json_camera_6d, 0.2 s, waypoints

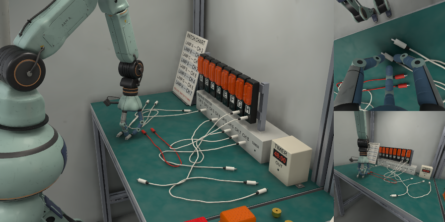R -150 81 1461, -5 97 25, 43 -20 88, 24, tips 0 -20 147, 17 10 147, -18 10 147. Base. Camera 681, -2 -92 -40
{"arm": {"position": [-0.150, 0.081, 1.461], "rotation": [-0.901, -0.151, 0.406, 0.430, -0.200, 0.880], "gripper": 0.024, "thumb": [0.000, -0.020, 0.147], "index": [0.017, 0.010, 0.147], "middle": [-0.018, 0.010, 0.147]}, "base": [0.000, 0.000, 0.000]}

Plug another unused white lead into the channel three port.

{"arm": {"position": [-0.151, 0.092, 1.465], "rotation": [-0.901, -0.158, 0.403, 0.429, -0.205, 0.880], "gripper": 0.024, "thumb": [0.000, -0.020, 0.147], "index": [0.018, 0.010, 0.147], "middle": [-0.018, 0.010, 0.147]}, "base": [0.000, 0.000, 0.000]}
